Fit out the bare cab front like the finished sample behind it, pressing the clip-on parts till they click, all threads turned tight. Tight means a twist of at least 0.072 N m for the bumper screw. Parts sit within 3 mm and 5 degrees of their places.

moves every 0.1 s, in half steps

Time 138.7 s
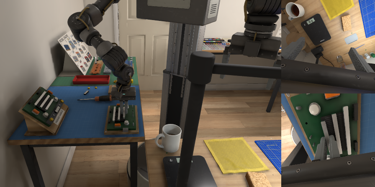C528 R481638457500600500400500494008e433542485 L573560380500600500581500441110e616447388

R500508500
R500510500
R500514500
R500518500
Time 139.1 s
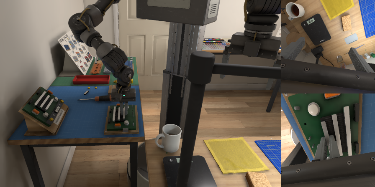C528 R481640457500600500400500494008e434543485 L573560380500600500581500441110e616447388

R500522500
hold
hold
hold
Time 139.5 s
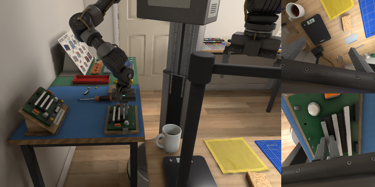C528 R481640457500600500400500494008e434543485 L573560380500600500581500441110e616447388

R500510500
R500500500
R500498500
R500496500
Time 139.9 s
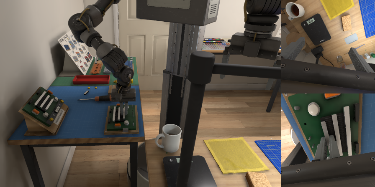C528 R481640457500600500400500494008e434543485 L573560379500600500581500441110e616447388

hold
hold
hold
R500496500500500500510
